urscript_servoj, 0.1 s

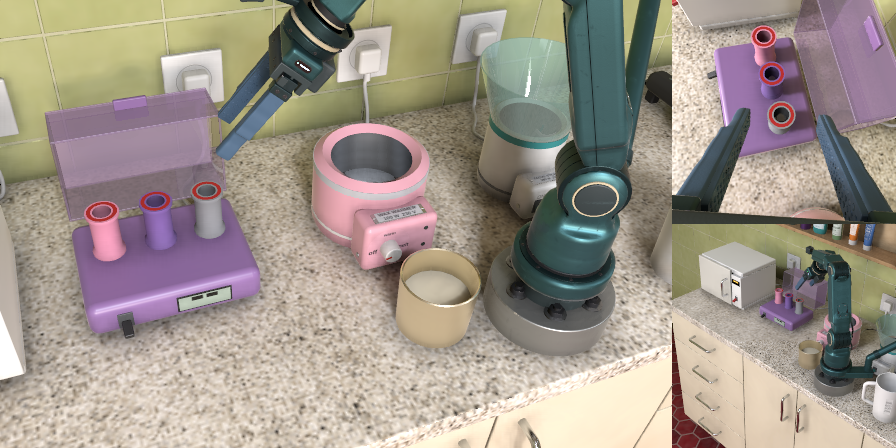R joints -14 11 96 14 38 157, 380 88 197, 53 29 -80, 47 -88 0, 59. Camera 35 654 657, 26 -70 -67, -92 -40 6
servoj([-0.2374, 0.1893, 1.6672, 0.2490, 0.6697, 2.7380])
rq_move(68)

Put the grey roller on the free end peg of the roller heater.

halt
